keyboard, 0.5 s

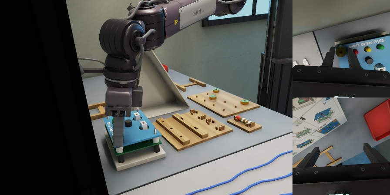R 16 110 1054, 0 100 0, 10 0 99, 110. L -83 242 414, -17 99 -1, -5 0 100, 31. Base. Camera 322, -3 36 93, 100 9 0

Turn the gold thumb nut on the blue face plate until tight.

L> a1 f1 w1 k1 q64
